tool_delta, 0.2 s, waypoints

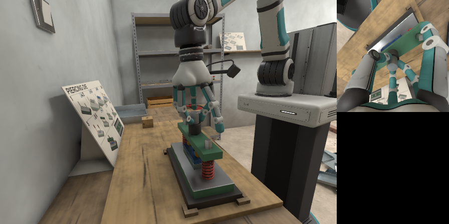R 65 128 402, 4 100 2, -99 4 -15, 18, tips 0 -17 146, 89 -29 145, 10 13 146, -10 14 145, -100 -32 140. Base. Camera 1112, -1 26 97, 100 6 0

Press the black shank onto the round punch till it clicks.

R500500501499500500486t500525483i500500500m486481485r514479484l498499498 B500499500
